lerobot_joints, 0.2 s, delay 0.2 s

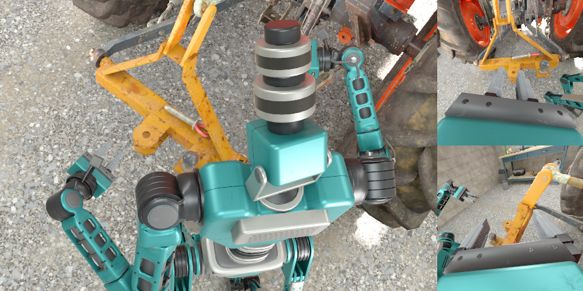R joints 23 32 -7 109 -81 76 -44, 450 -118 350, 19 95 -27, 98 -21 -5, 94. L joints -34 4 55 138 91 -84 100, 266 315 250, 74 -52 -43, -66 -67 -34, 28. Torso joints 135. Camera -240 292 1385, 40 -20 -90, -15 -98 15
{"right_j1.pos": 23.0, "right_j2.pos": 31.6, "right_j3.pos": -6.6, "right_j4.pos": 108.9, "right_j5.pos": -80.8, "right_j6.pos": 76.1, "right_j7.pos": -44.5, "right_grip.pos": 100, "left_j1.pos": -34.0, "left_j2.pos": 3.9, "left_j3.pos": 55.4, "left_j4.pos": 138.2, "left_j5.pos": 90.9, "left_j6.pos": -83.5, "left_j7.pos": 100.3, "left_grip.pos": 30, "t1.pos": 135.3}

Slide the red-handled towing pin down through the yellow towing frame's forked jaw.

{"right_j1.pos": 22.9, "right_j2.pos": 31.6, "right_j3.pos": -6.6, "right_j4.pos": 108.8, "right_j5.pos": -80.8, "right_j6.pos": 76.0, "right_j7.pos": -44.6, "right_grip.pos": 100, "left_j1.pos": -29.8, "left_j2.pos": 2.4, "left_j3.pos": 40.4, "left_j4.pos": 134.4, "left_j5.pos": 80.7, "left_j6.pos": -82.4, "left_j7.pos": 82.9, "left_grip.pos": 30, "t1.pos": 135.6}
